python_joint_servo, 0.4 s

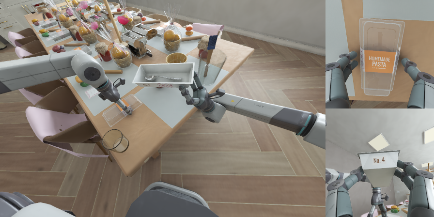R joints 94 31 -100 88 -125 -78 -60, 554 50 958, -5 60 80, 100 4 3, 66, tips 0 -42 145, 12 43 147, -12 39 147. L joints -12 107 25 116 -82 70 -89, 522 346 774, 8 -4 -100, -53 -85 -1, 101, tips 0 59 146, 12 -59 147, -12 -59 147. Torso joints 88. Camera 275 25 1210, 51 22 -83, 25 -96 -10
right.servo_j([1.633, 0.538, -1.743, 1.528, -2.186, -1.356, -1.046])
right.gripper.move(0.066)
right.move_thumb(0.000, -0.042, 0.145)
right.move_index(0.012, 0.043, 0.147)
right.move_middle(-0.012, 0.039, 0.147)
left.servo_j([-0.212, 1.862, 0.434, 2.023, -1.433, 1.224, -1.550])
left.gripper.move(0.101)
left.move_thumb(0.000, 0.059, 0.146)
left.move_index(0.012, -0.059, 0.147)
left.move_middle(-0.012, -0.059, 0.147)
torso.move(0.088)

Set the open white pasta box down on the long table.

right.gripper.move(0.051)
right.move_thumb(0.000, -0.023, 0.142)
right.move_index(0.012, 0.029, 0.146)
right.move_middle(-0.012, 0.023, 0.145)
left.servo_j([-0.091, 1.821, 0.468, 2.021, -1.363, 1.352, -1.635])
left.gripper.move(0.104)
left.move_thumb(0.000, 0.061, 0.146)
left.move_index(0.012, -0.060, 0.147)
left.move_middle(-0.012, -0.060, 0.146)
